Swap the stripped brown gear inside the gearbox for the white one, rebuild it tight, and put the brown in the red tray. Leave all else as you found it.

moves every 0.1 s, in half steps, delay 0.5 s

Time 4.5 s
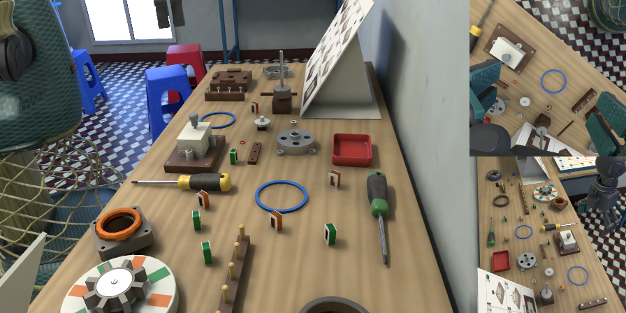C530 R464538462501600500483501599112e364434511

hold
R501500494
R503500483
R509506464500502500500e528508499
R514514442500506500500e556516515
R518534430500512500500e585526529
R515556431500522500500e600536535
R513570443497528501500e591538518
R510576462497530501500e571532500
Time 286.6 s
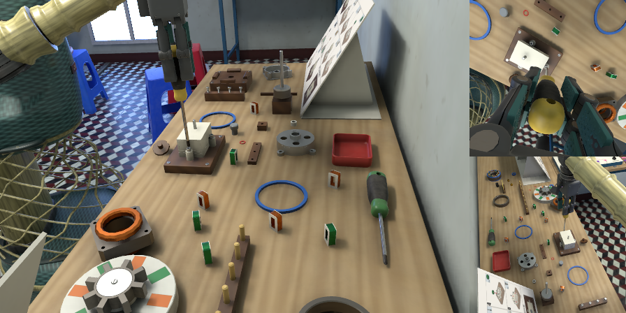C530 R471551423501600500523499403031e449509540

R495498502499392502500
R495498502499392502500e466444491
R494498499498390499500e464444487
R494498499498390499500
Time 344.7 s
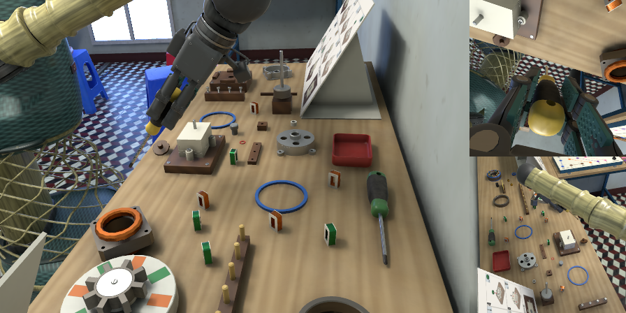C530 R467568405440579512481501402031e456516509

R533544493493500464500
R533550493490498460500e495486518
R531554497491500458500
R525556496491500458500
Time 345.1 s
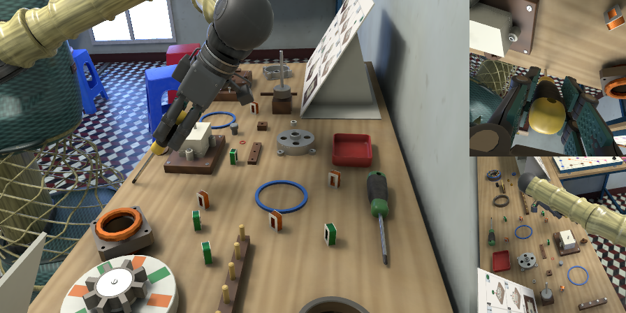C530 R469576404444582511481500402031e456517509

R518554496492500461500
R513548498493500467500
R509540500493500471500e494488510
R504528500496500479500
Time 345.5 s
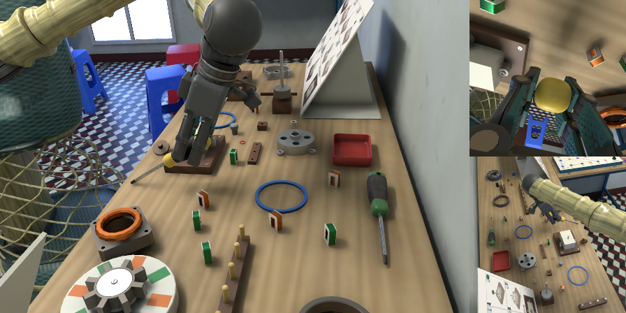C530 R476586403467594507481500402031e455513511

R502516501496500486500
R500506500
hold
hold
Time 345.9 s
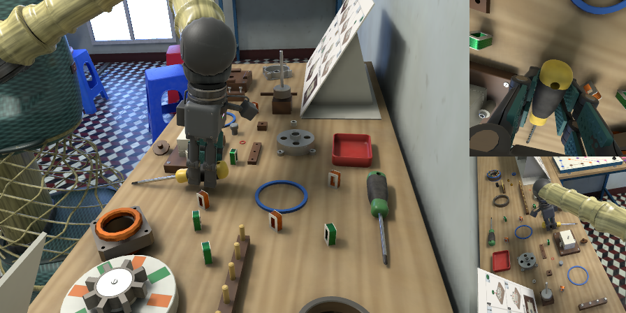C530 R480597402492600502481501402031e453510513

R499500502500500500515
hold
hold
hold
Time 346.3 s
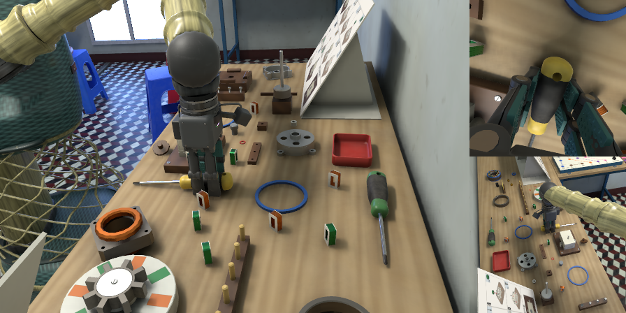C530 R481600402500600500481500402031e453509514

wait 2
R500494500
R500482500
R500464500
R499440502e487474507
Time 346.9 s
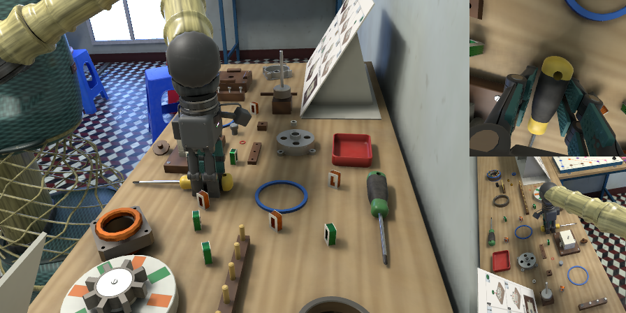C530 R481600402500600500481500402046e453509514

R499428502500498500510e486470508
R500434504500494500500e484470507
R501454510500484500500e485472510
R504476523500464500500e485474515
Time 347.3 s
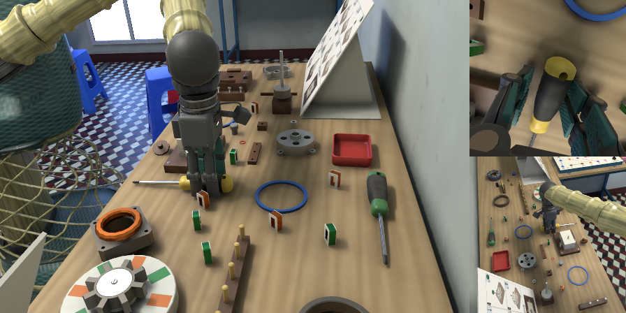C530 R481598402500600500481500402046e452507514

R508490534500444500500e484472521
R511498547500426500500e478466527
R511498554500412500500e473458528
R509498558502406501500e469456526
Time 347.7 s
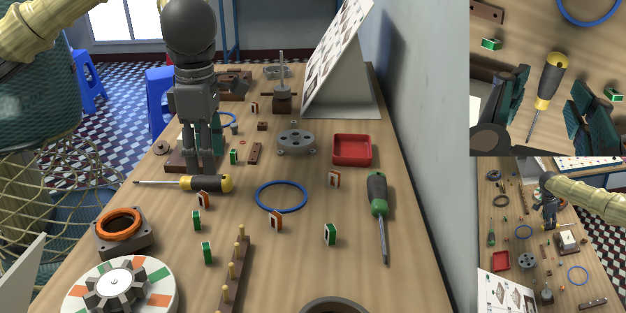C530 R481585403500600500484500401056e449500516

R511498559502406501500e467456523
R511500559500406500500e463454521
R514498558500404500500e463454518
R513498560500404500500e463454514
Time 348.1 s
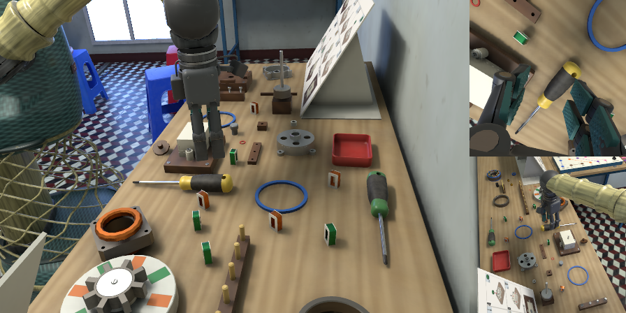C530 R482583411500600500530500405056e444493521

R511500559502406501500e464454507
R512498557502406501500e461454504
R514498558501406498500e459454500
R513498560501404498500e459456496
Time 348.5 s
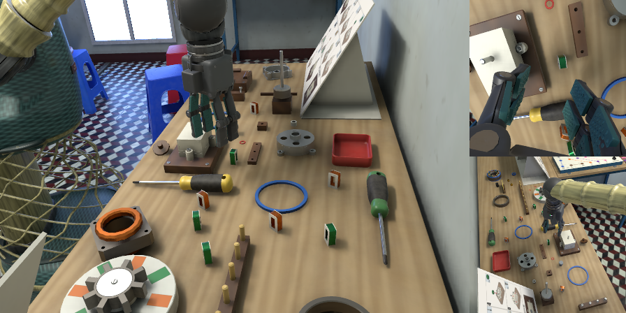C530 R485583423500600500585500447056e436483526

R512498557502404501500e459456491
R512498557502406501500e460458485
R511500554501412498500e462462481
R510500549501420498500e465466481
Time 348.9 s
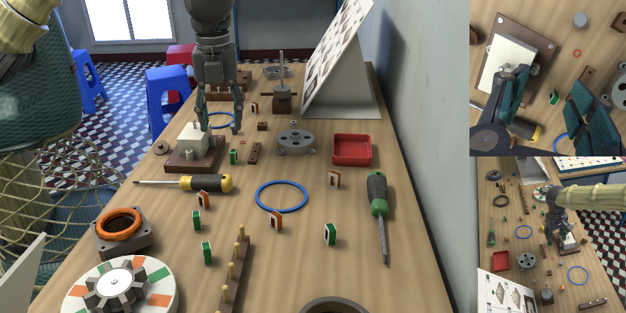C530 R488583436500600499599500516056e428473528

R507500541500432500500e473474478
R506506531502448501500e483482481
R504512523502466501500
R502516513501482498500
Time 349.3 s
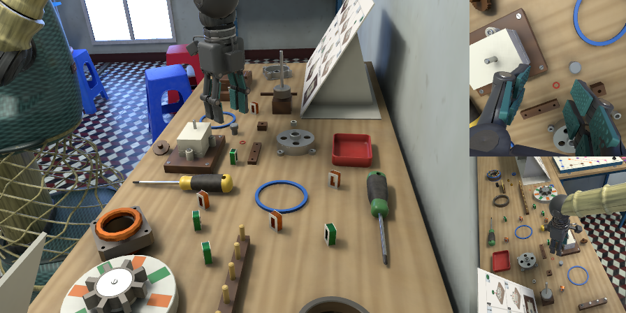C530 R490583448500600500564500576056e420465525

R503516504
hold
hold
hold
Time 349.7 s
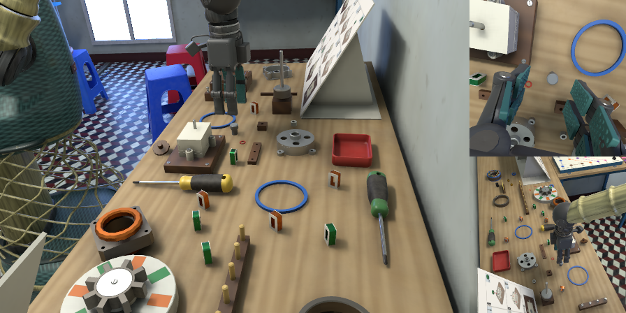C530 R492583456501600500524500597056e416461522

hold
hold
R498512499500500500478
R498526499
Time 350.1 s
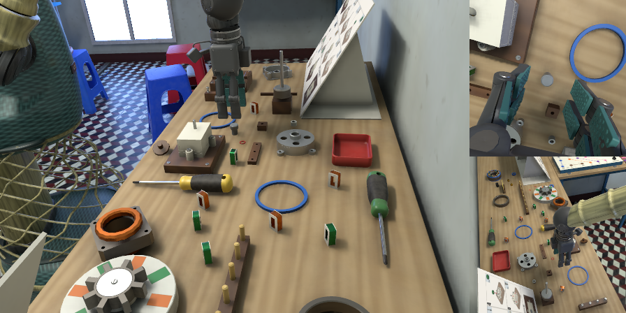C530 R492586457501600500519500598056e416461521

R498542499
R498550499
R497542501
R499526502
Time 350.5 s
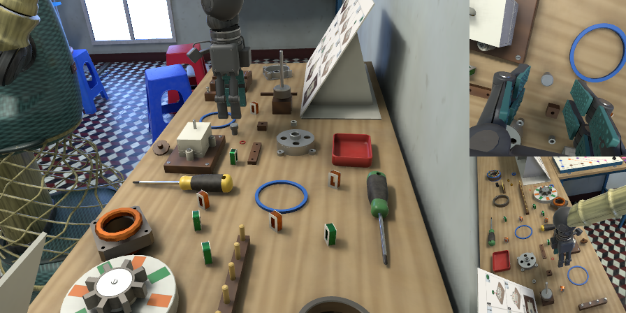C530 R492586457501600500519500598056e416461520

R501510503500500500500
hold
hold
R498498499500500500475
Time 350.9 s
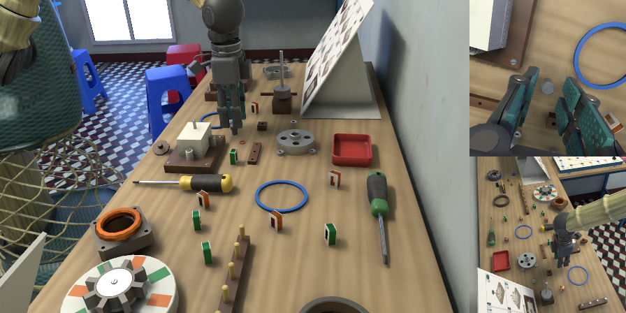C530 R492596457501600500519500598034e420464517

hold
R500500500
hold
hold
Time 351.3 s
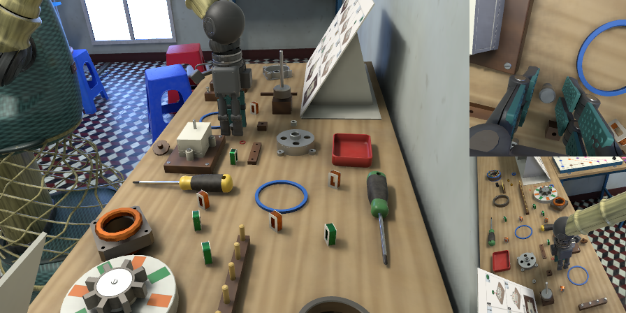C530 R492598457501600500519500598034e421465517

hold
R500488500e497498510
R500472500
R495444497
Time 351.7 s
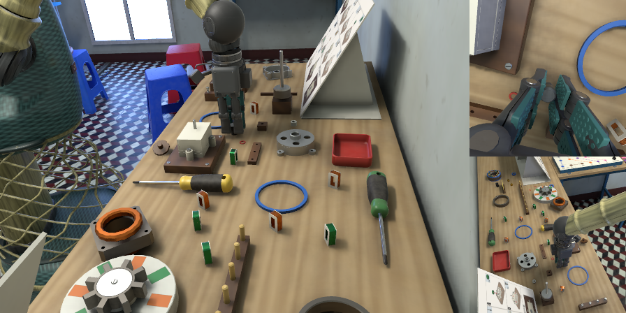C530 R492598457501600500519500598016e421465517

R487424490
R473418474
R457426458e456466492
R442448443e461470480
R437470436e467474468
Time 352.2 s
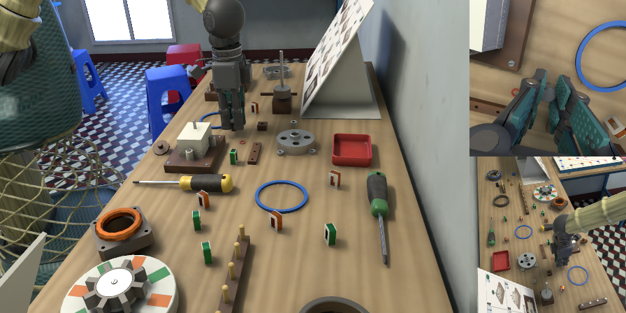C530 R492592457501600500519500598016e418462519

R443488441
R455498452
R469500469
R480500482
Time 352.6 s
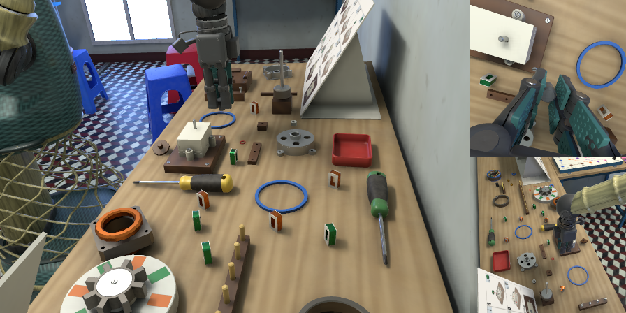C530 R483577448501600500519499598016e409455517

R490498492
hold
hold
hold
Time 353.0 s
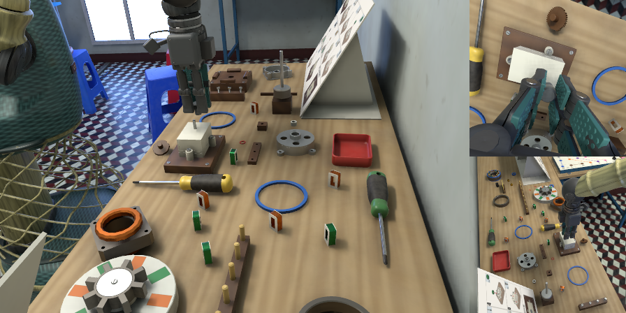C530 R473575438501600501519499598016e404451510

hold
R502508501
R502516501
R500520500
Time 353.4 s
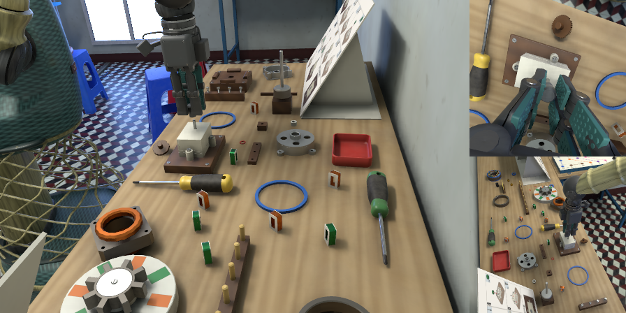C530 R472575436501600500519500598016e404451509

R500518500
R500516500
R500516500
R499518502
R499522502
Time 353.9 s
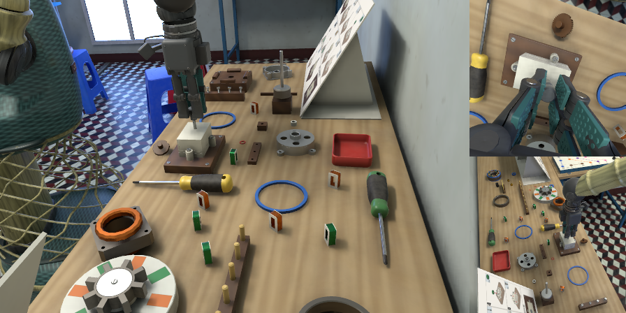C530 R472578436501600500519500598016e405452508

R500528500
R500532500e516512495
R500534500
hold
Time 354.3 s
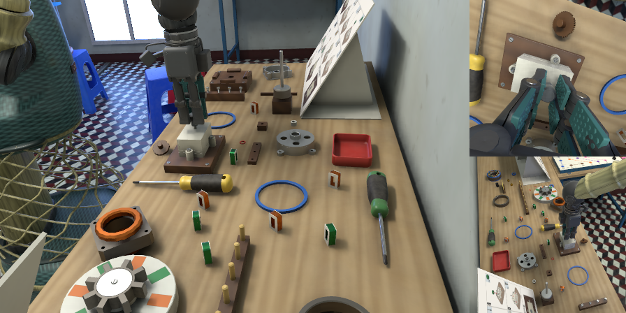C530 R472580436501600500519500598016e406452507

hold
hold
R500516500
R500508500
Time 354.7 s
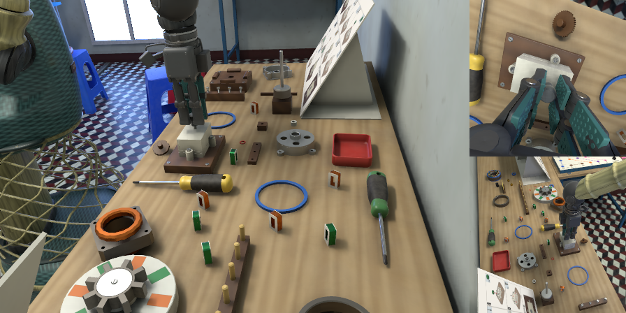C530 R472581437502600500519500598016e407453507

R500500500
R498494499
R499492502
R499494502
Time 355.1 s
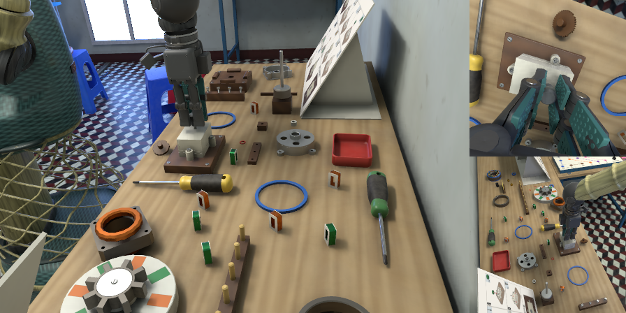C530 R472582437501600500519500598015e407453508

hold
hold
R500496500
R500498500500500500519
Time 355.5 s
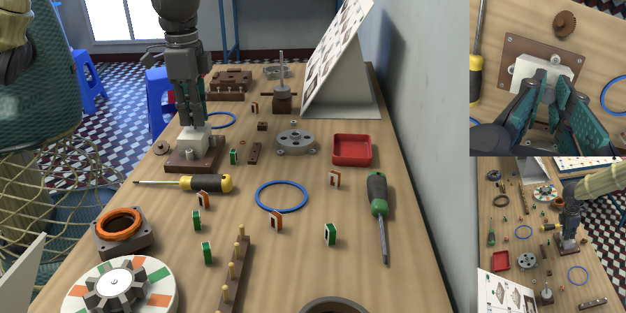C530 R472581436501600500519499598015e407453507

R499500502
hold
hold
R500498500
R500488500
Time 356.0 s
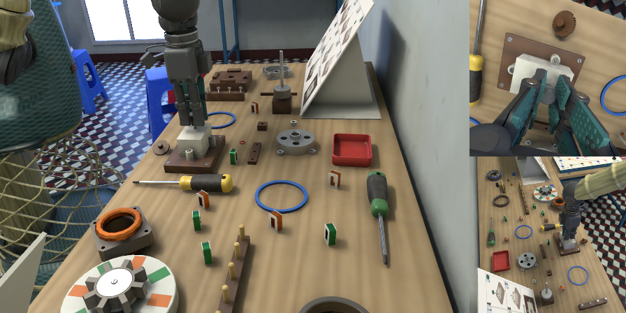C530 R472581436501600500519499598016e407453507

R498476499500500500526
R497466501499496497500
R495462502499490497500
R488472500499476493500
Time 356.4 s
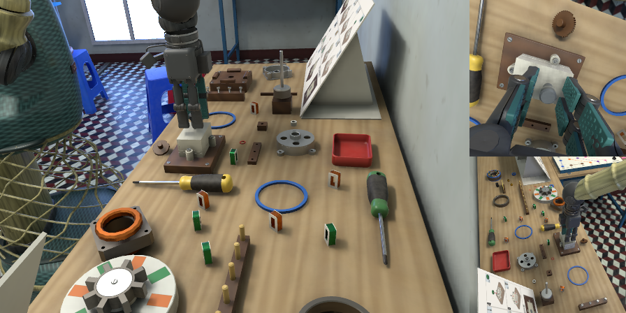C530 R472581437501600500519500598034e407453508

R480488498501460487500e439468457
R471498495502444480500e414460420
R465500497504432477500
R464500498505432478500
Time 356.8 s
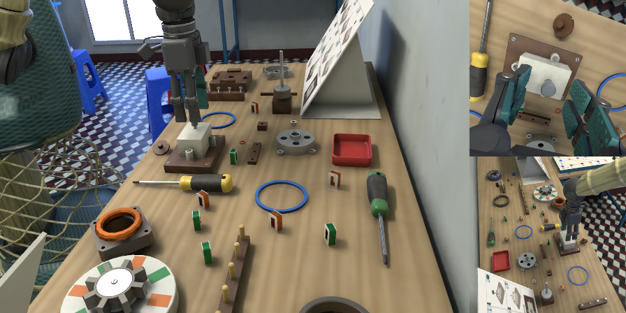C530 R472575437502600500515500599060e403450508

R467500498509436480500e396488369
R470500500511438481500e431498409
R470498500514438483500e472502455
R470498501513440484500e495504476
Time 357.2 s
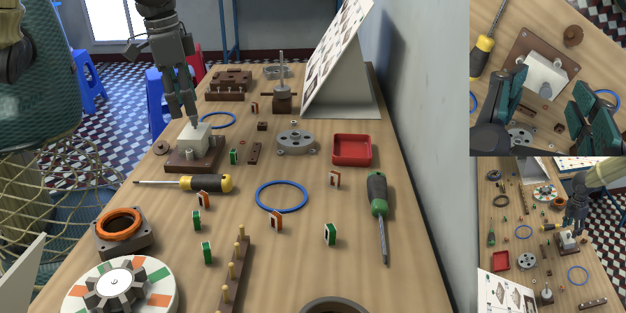C530 R466573436515599504476499597060e385442492

R468500500517436486500e503510470
R464502498518432487500e505516457
R468512496519438490500e519522458
R473524499517448494500e539524467
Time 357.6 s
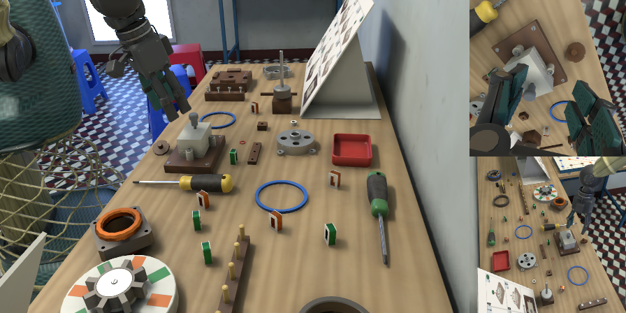C530 R459573435523595521434500575061e370441472

R481538501511464497500e553524483
R490548501505480498500e557522495
R495542502503490499500e551520503
R497528501e536514509
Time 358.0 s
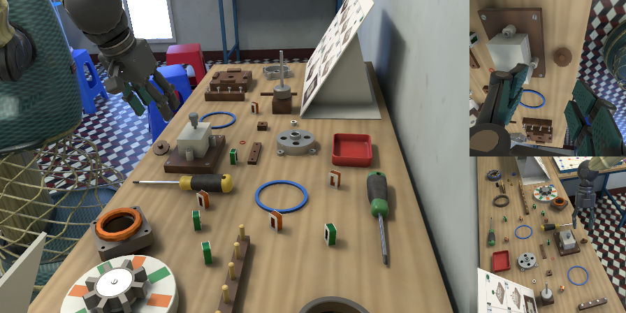C530 R452574435517589542407500537060e371444465

R498512499e520506509
R499502502e509502505
Re502500501
hold
